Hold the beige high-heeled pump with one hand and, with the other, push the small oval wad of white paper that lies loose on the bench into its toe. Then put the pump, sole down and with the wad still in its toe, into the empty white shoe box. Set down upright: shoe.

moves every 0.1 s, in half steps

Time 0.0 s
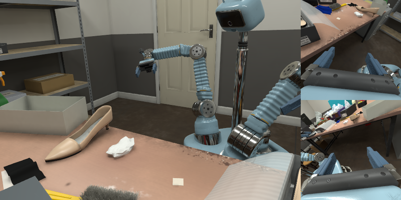C519 R489568573488532406404521519094e571546601 L600570401413550495493498600094e651559481

R500498500 L500498500
R500492500 L500492500
R500478500e500482500 L500480500e500482500
R500460498e500464500 L500462500e500464500
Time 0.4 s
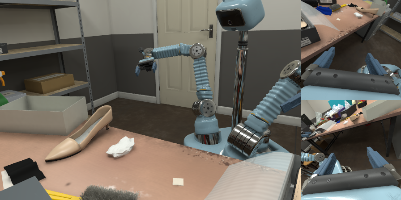C519 R489565573488532406404521519094e571545601 L600567401414550495493498600094e651558481

R500448498e500454500 L500450498e500452500
R500446500e500456500 L502446498e498454498
R502452500e500458500 L500450500e498456498
R502460500e500458500 L500460500e502460502
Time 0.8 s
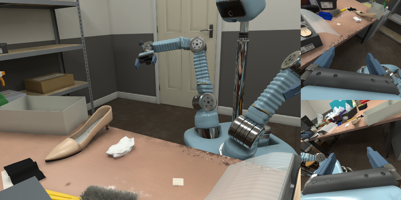C519 R489556573488532406404521519094e571536601 L600558401414550495493498600094e650548481

R500474500e500462500 L500476500e504466502
hold
hold
hold
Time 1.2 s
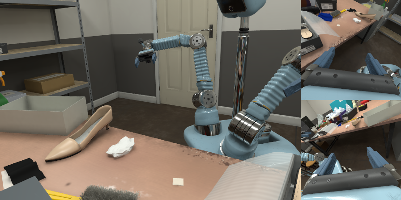C519 R489553573488532406404521519094e571531601 L600555401413550495493498600094e651544481

hold
hold
R497498494502498504460 L486500501500498500482
R489500487505494510460 L466504501500494498500
R480502478508490519460 L440508503502488496500
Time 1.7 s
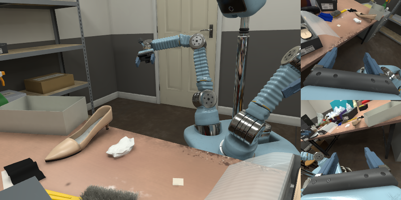C519 R488553572489533406403517518073e570531601 L597556401414550494491498600076e650543483

R474502472512486525460 L419512505502486496500
R469502465514484529471 L407514506502484494500
R467502463513482531500 L399516506501482494500
R469504461513482531500 L399516506501480494500
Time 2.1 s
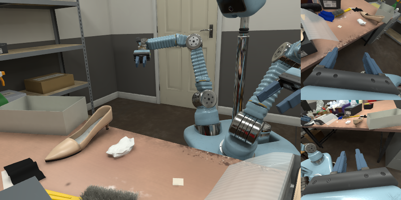C519 R482554565492539408400496507030e564531599 L578559402417554485480497598076e642539488

R469504461513480533500 L399516508502480496500e462484521
R471504459511480533500 L399516508502482496500
R471502459509480533500 L399516506500482496500
R473502460509480531500 L399516506500482496500
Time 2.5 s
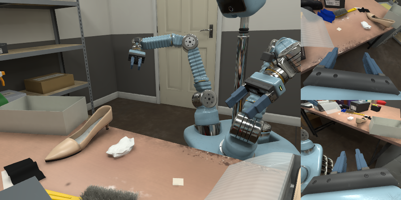C519 R476556558495544411403476494030e557531596 L559563403422557476468496595076e633535491

R473502458509480531500 L401514508502482496500
R473502458509480531500 L401514508502482496500
R476502456509480533500 L399516508502480494500
R478502456509478533500 L399516508501480494500
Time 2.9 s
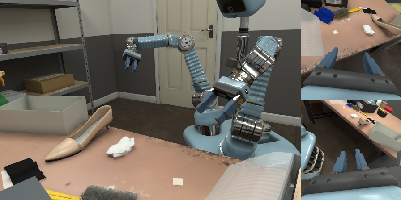C519 R470557548498550414415453475030e551531592 L536567404429561466454496589076e620530492

R478502454507478533500 L399514508500482496500
R478502454505478531500 L399514508502482496500
R482502454505478531500 L401514508502482496500
R480502454507478533500 L399512508500482496500e394500515
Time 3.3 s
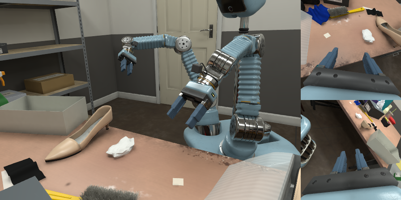C519 R465558538500554416433437460030e545532588 L514571405437565458442497582076e602527492

R482502452505478533500 L401512508500482496500e375516532
R482502450505478531500 L399514510502482496500e354534546
R482502450503476530500 L399516510502482496500e352548544
R486500451503476530500 L405514508502484496500e362560537
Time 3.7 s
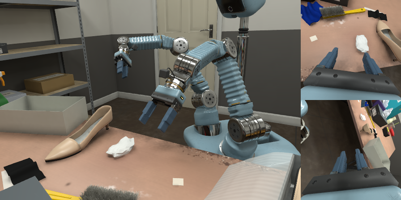C519 R461559529500557418453427449030e539533584 L496574407445567451433499574076e573534500

R488500451503476530500 L413514507502486496500e384560522
R488500447503476532500 L431512506500488498500
R486502447503476532500 L453508504500492498500
R490502449501478530500 L478500502
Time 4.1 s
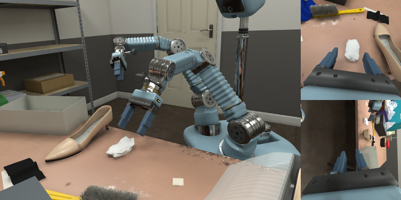C519 R458560517502559420484421441030e535535579 L479577408452570446425500567076e555544503

R490500447501478530500
R492500447501476532500
R493502445499476532500 L502498500
R493502445499476530500
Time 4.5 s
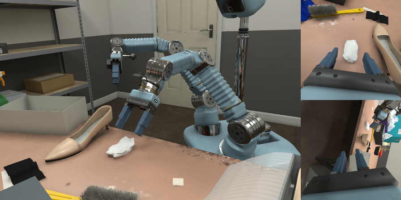C519 R455561506502560420512421441030e531536574 L478578408452570446425500567076e554544503

R493500445499476530500
R495500445499476532500
R497500446499476532500
R499500446497476530500
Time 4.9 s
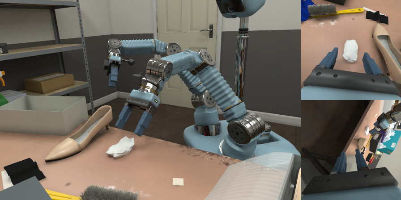C519 R454562495503561421540426445030e526538569 L478578408452570446425500567076e554544503

R499500444497476530500
R499500444497476532500
R501500442497476532500
R501500444495476532500
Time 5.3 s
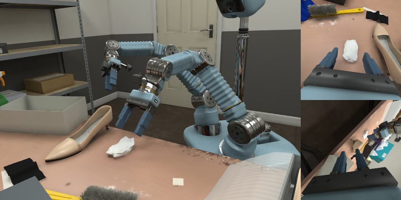C519 R453563483504560420564437456030e523541563 L478578408452570446425500567076e554544503

R503500444495476532500
R505500444495478532500
R507498444495478530500
R507500444495476530500
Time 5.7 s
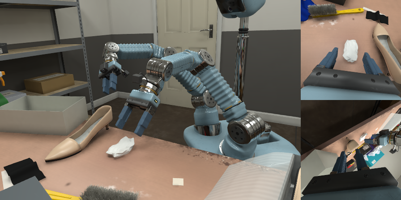C519 R454563471505558419583452471030e520544557 L478578408452570446425500567076e554544503

R505500444493476532500
R505500444493478532500
R509500445493478532500
R509500445493478532500
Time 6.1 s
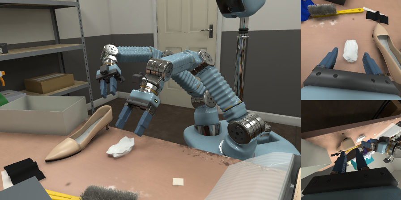C519 R455564460506556417595472488030e517548551 L478578408452570446425500567076e554544503

R511498445491478531500
R511500447491480531500
R510498453491482529500
R509498463494486522500
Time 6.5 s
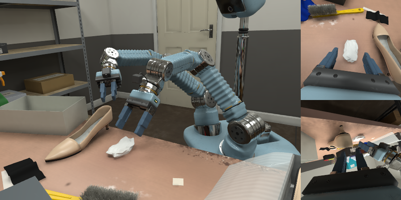C519 R457564448506553415600494504030e516551545 L478578408452570446425500567076e554544503

R506498476497490514500
R503498488
hold
hold
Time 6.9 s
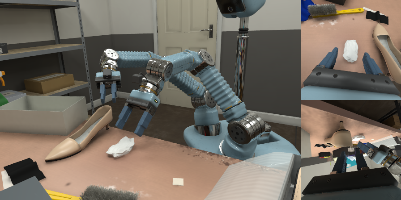C519 R457565445507552415600500508030e515553543 L478578408452570446425500567076e554544503

hold
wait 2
R504494502 L502492502
hold
hold
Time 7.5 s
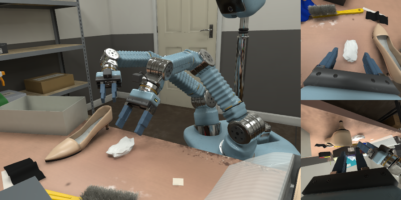C519 R458564445507552415600500508030e515552543 L478577408452570446425500567076e554544503

hold
L500504498
L498512496
R502502496 L493526493
R505510490 L489534493
